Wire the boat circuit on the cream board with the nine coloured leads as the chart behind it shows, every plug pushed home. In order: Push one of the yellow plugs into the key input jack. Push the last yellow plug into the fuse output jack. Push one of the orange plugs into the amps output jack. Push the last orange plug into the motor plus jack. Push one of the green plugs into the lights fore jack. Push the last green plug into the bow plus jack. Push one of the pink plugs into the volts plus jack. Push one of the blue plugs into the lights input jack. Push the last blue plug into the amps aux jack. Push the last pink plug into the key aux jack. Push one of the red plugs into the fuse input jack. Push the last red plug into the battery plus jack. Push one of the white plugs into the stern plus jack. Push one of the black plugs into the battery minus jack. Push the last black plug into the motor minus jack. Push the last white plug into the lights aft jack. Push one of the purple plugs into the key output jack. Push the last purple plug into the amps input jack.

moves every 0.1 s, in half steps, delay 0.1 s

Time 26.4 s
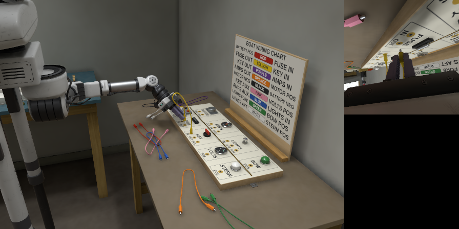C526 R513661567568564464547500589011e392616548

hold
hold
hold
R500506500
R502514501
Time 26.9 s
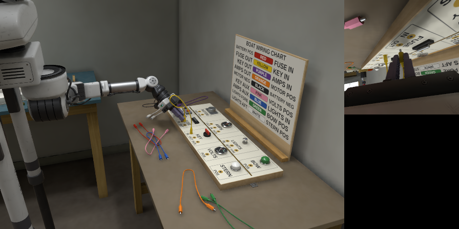C526 R513662567568564464546500589011e392616548

R502518501
R500514500
R498510499502500501500
R498508499
R500512500
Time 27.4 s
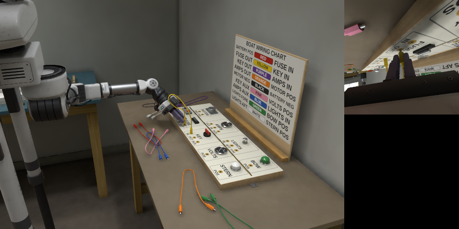C526 R513665567568565465546500589011e392618547

R500516500
R501520498
R501522498
hold
R500514500
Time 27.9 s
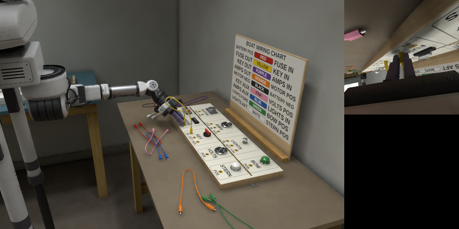C526 R513667567568564465546500589011e392619547

hold
hold
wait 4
R500508500
R500504500501500503512
R500502500
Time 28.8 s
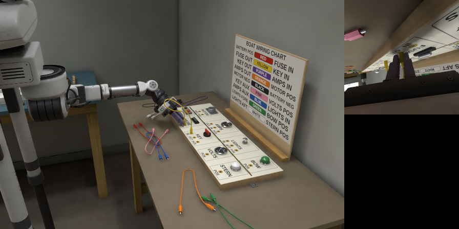C526 R513667567568564465546500589011e392619547

hold
R500500500500500500500
hold
R495494502
R488486506
